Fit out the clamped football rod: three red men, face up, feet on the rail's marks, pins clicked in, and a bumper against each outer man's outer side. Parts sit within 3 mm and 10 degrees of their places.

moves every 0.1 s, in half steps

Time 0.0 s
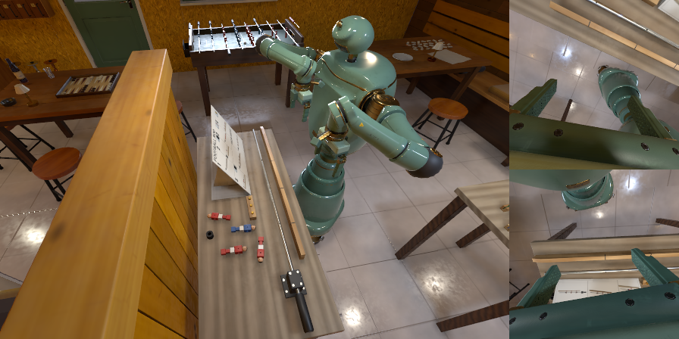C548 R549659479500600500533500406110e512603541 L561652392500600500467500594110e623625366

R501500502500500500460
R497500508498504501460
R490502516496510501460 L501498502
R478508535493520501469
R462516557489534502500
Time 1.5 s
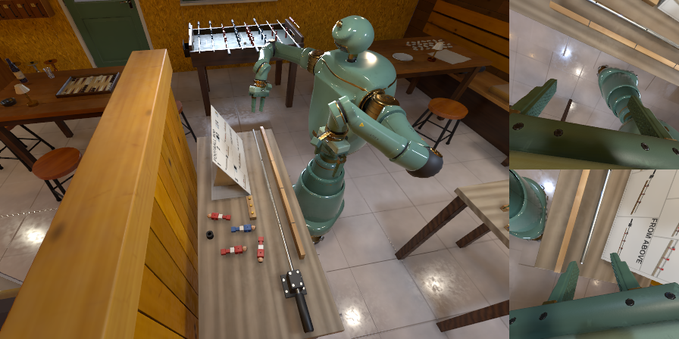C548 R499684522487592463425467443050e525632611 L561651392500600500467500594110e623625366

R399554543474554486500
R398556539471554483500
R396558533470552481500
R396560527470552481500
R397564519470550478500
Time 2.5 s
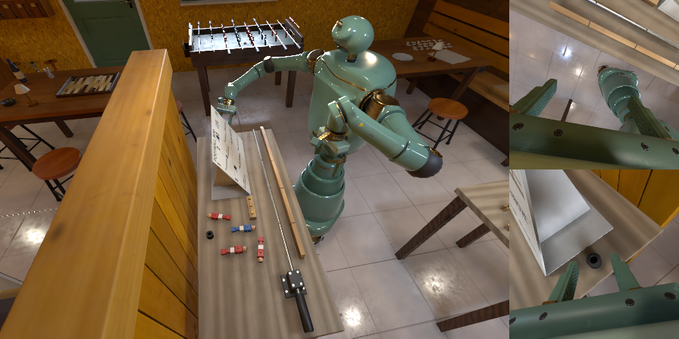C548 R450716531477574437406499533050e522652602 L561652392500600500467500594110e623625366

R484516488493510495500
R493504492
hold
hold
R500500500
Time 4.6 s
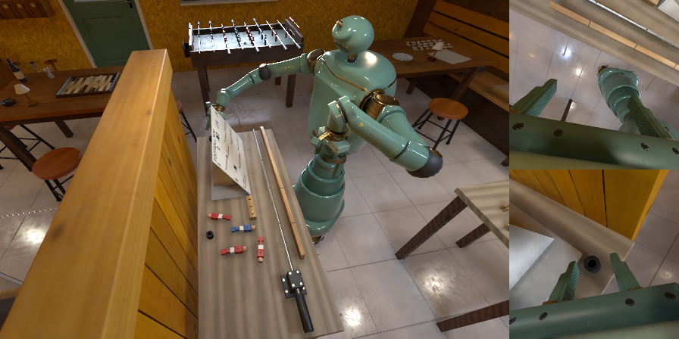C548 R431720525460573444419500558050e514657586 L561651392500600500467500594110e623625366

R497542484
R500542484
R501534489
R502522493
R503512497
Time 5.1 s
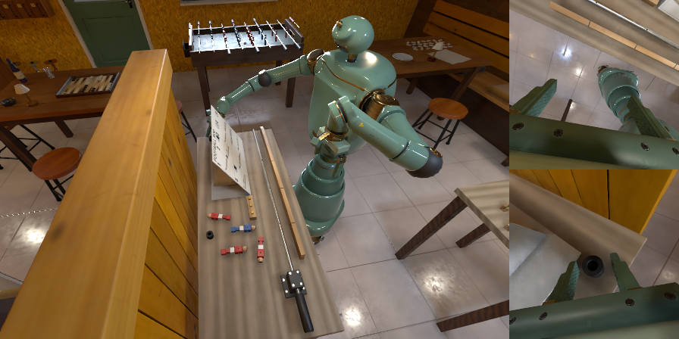C548 R431730521460573444419500558050e514663578 L561652392500600500467500594110e623625366

hold
hold
R500498500500500500460
R500498500500502500460
R500498500500500500460
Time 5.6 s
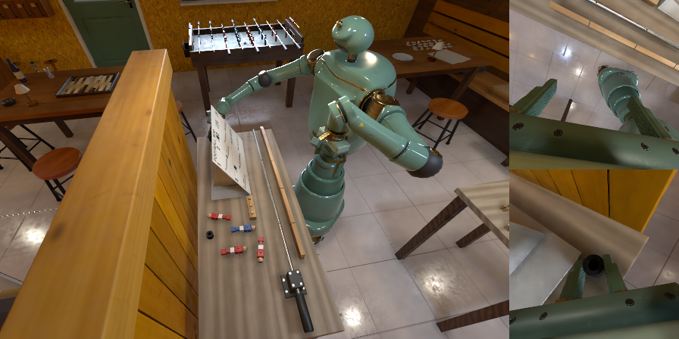C548 R431731521460573445419500559029e514663578 L561651392500600500467500594110e623625366

R500500500501500502471
hold
R501498502500500500500
hold
R500500500
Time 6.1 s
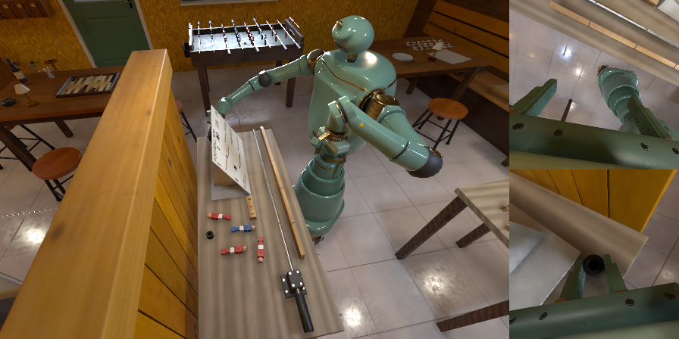C548 R431731521460573445419500558029e514663578 L561651392500600500467500594110e623625366

hold
hold
R500484506
R499466511
R497438521
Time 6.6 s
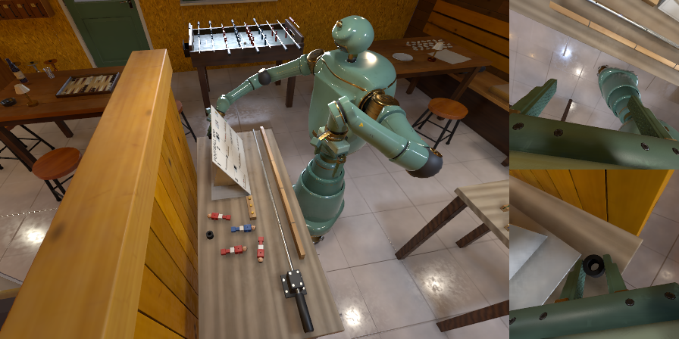C548 R430726523460573445419499559029e514661581 L561652392500600500467500594110e623625366

R498418528499500498500
R506414532495506491500e502446551
R518420530490512482500
R534444521483522472500
R549470513476532460500
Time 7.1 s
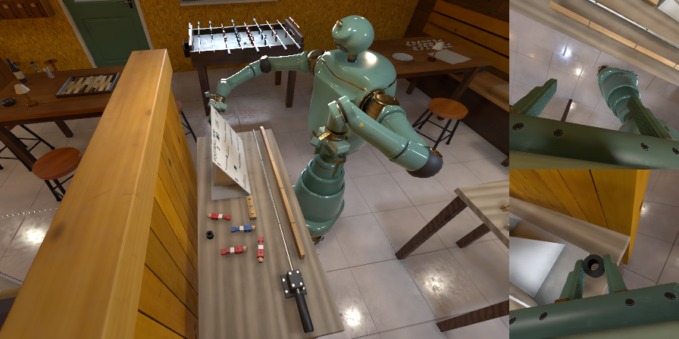C548 R435706530464574443429518569029e516649594 L561651392500600500467500594110e623625366

R562488507471540448500
R572496506470546439500
R578500504472550434500
R578500504473550433500
R578500504475550432500
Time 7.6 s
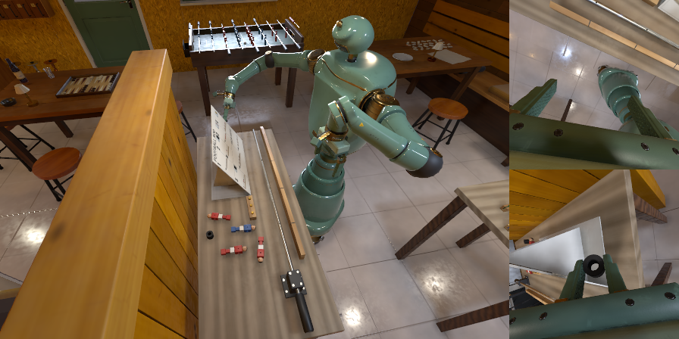C548 R455705531479574436490563577029e523646606 L561651392500600500467500594110e623625366

R578500504478550432500
R576500505482548431500
R576500505485548428500
R579500505488550428500
R579500505490550429500
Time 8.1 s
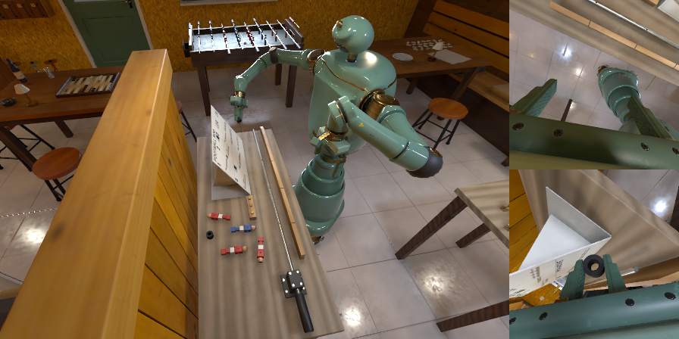C548 R476705533495573432565554553029e530644615 L561652392500600500467500594110e623625366

R576500505492548427500
R573500505495546427500
R565506504498540438500
R554510504500532449500
R537510502500520463500
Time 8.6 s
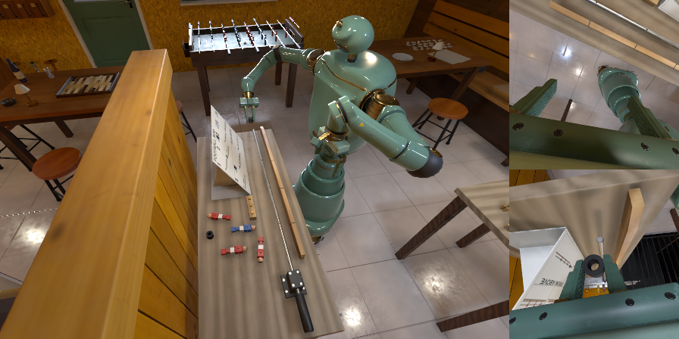C548 R494707534509570429598507519029e536642620 L561651392500600500467500594110e623625366

R523508501500512479500
R510506502499506490500
hold
hold
hold
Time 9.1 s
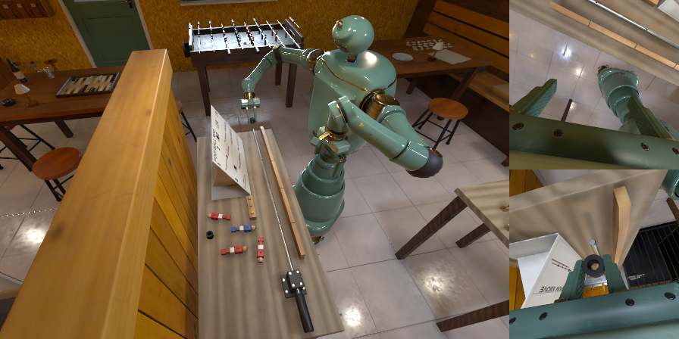C548 R495708534511569428599500515029e537642620 L561651392500600500467500594110e623625366

R502508499
R500520497
R502530496
R502536496e488508489
R502538496
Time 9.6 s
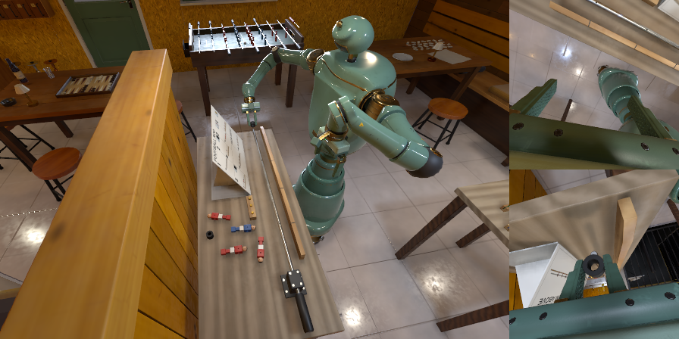C548 R496715533511568428599500516029e535644619 L561652392500600500467500594110e623625366

R502536496
R502528496
R502516493
R502506490
R502500487
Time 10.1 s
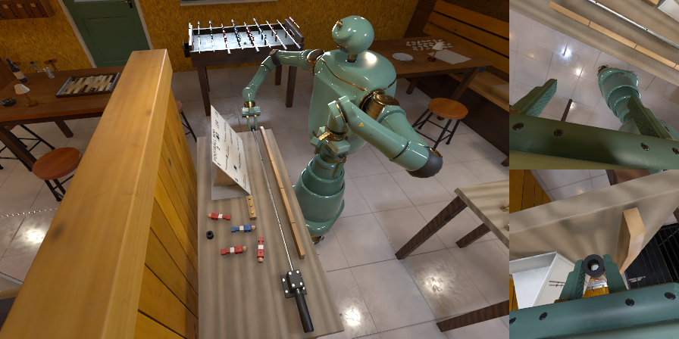C548 R496721531511568428599500516029e533647616 L561651392500600500467500594110e623625366

R502498487
R502500487
R502500487
R502498487
hold
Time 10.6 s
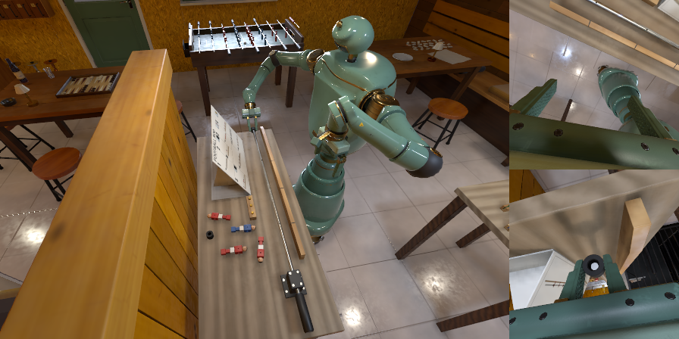C548 R496721528511569428599500516029e532648615 L561651392500600500467500594110e623625366

hold
hold
R502500496
R502500487
R506498473
R507498457
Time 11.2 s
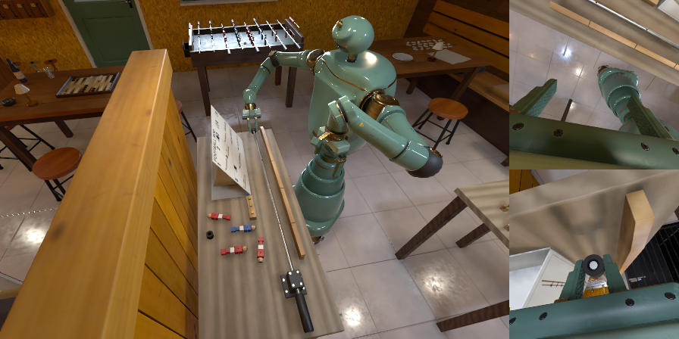C548 R497721526511568428599500516029e531649614 L561651392500600500467500594110e623625366

R510500438
R513500424
R513498424
R511498434
R509498450
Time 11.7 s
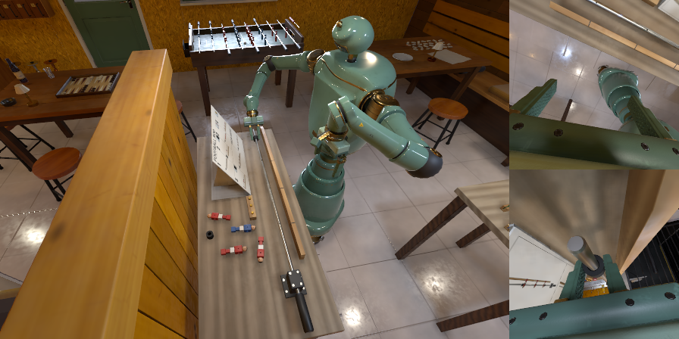C548 R500721506511568428599500516029e523652604 L561652392500600500467500594110e623625366

R505500469
R504500486
R502498496
hold
hold
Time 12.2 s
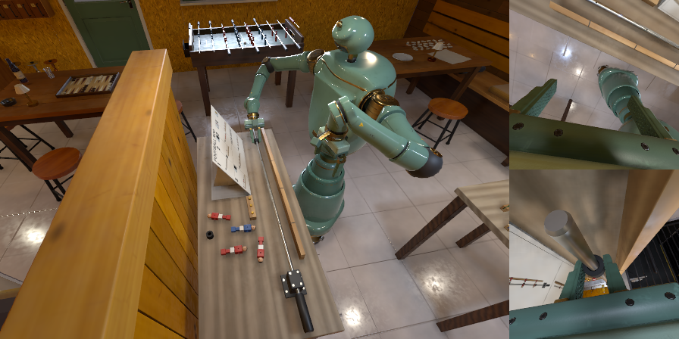C548 R501721501511568428599500516029e521652601 L561651392500600500467500594110e623625366

R500500500500500500515
hold
hold
hold
R501496502
R501486507
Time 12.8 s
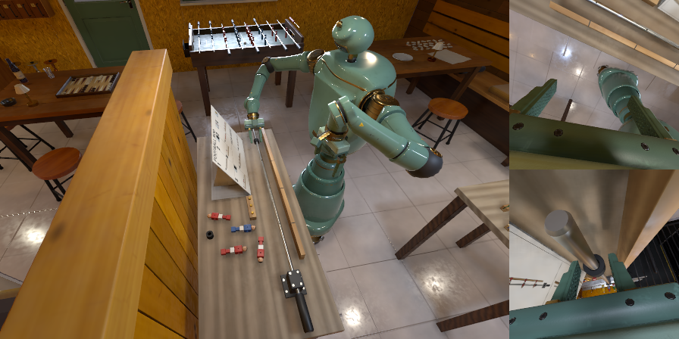C548 R501721501511568428599500516044e521652601 L561651392500600500467500594110e623625366

R499476511
R498472513
R499472511
R501468507
R503464503
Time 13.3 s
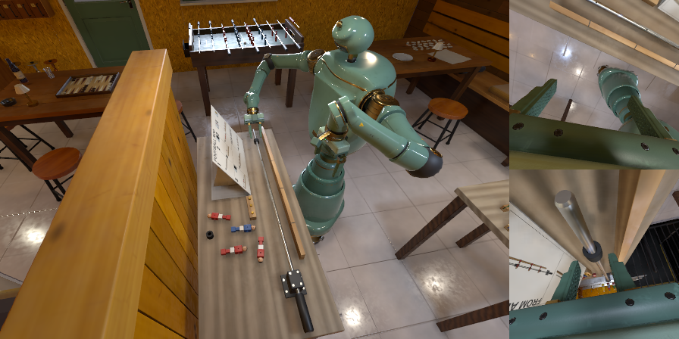C548 R500713504511568428599500515044e522648605 L561651392500600500467500594110e623625366

R513460502
R528460505
R550476509
R565492510
R553498509
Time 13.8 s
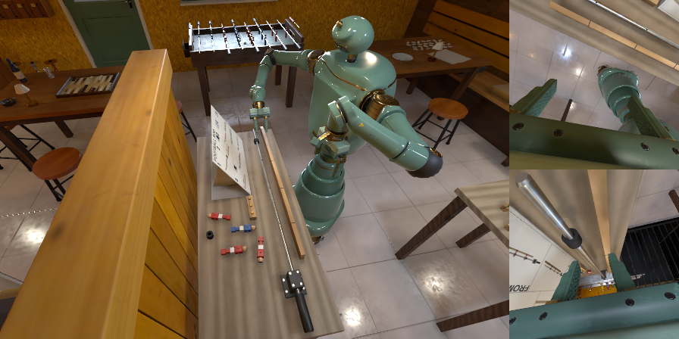C548 R510706506511568428599500515044e526644610 L561651392500600500467500594110e623625366

R538500507
L500500500
R506500500
hold
hold
hold
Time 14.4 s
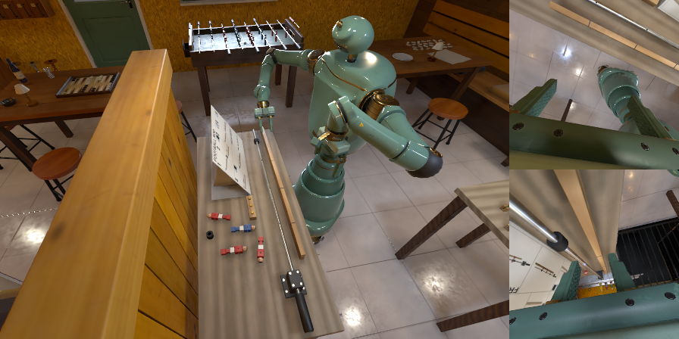C548 R515706507511568428599500516044e527644612 L561652392500600500467500594110e623625366

B501504499
B504511498
B507518496
R499500496503500500500 B510526494
B512533493
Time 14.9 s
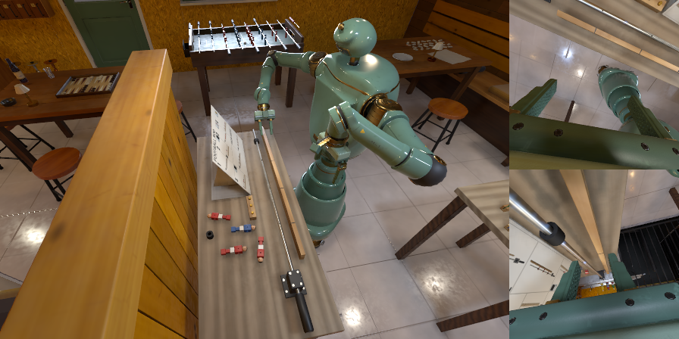C548 R515706498510569428599500514044e528644604 L559651383500600500468500595110e621625358

B514539492
B517546490
B519551489
B520555488
R502498499 B522559487
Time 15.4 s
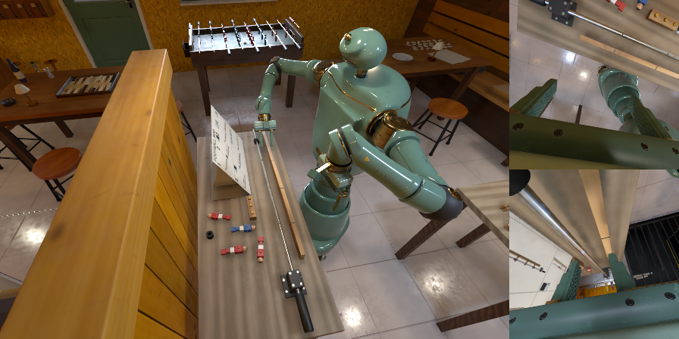C548 R514706473507569428600500510044e532644580 L554652356500600500472500596110e615625330

B523562487
B524564486
B524564486
B524564486
B524564486
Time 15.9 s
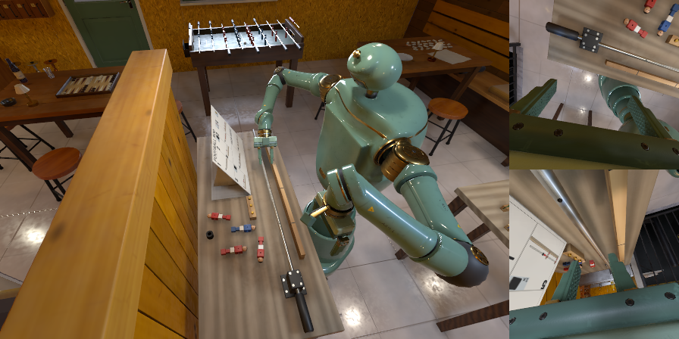C548 R511706440503569428600500505044e535644547 L545652321500600500478500597110e604625292

B523562487
B522559487
B521555488
B519551489
B517546490
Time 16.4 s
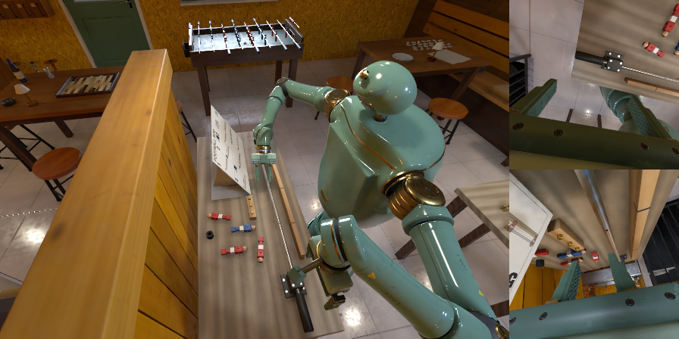C548 R507706412500569428600500500044e536644516 L535652291500600500482500598110e593625259

B514539492
B512533493
B510526494
B507519496
B504511498
